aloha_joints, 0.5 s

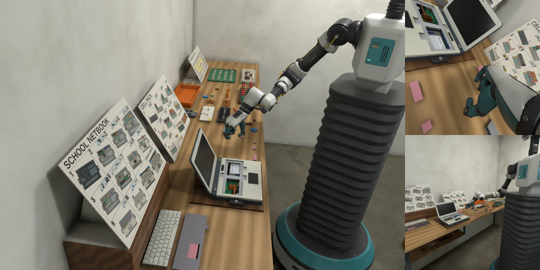R joints -11 37 100 15 -55 37, 400 -455 61, 1 0 -100, 92 -40 0, 28, tips 16 18 107, 16 77 107, 6 44 74, -10 40 66, -21 40 59. Torso joints 450. Base. Camera 1522 176 810, -70 -51 -50, -60 80 3
[-0.189, 0.638, 1.739, 0.254, -0.964, 0.640, 0.29, 0.016, 0.018, 0.107, 0.016, 0.077, 0.107, 0.006, 0.044, 0.074, -0.010, 0.040, 0.066, -0.021, 0.040, 0.059, 0.450, 0.000, 0.000, 0.000]

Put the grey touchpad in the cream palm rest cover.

[-0.558, 0.960, 1.757, 0.142, -0.973, 1.538, 0.29, 0.015, 0.017, 0.106, 0.016, 0.077, 0.107, 0.006, 0.044, 0.074, -0.010, 0.040, 0.066, -0.021, 0.040, 0.058, 0.450, 0.000, 0.000, 0.000]
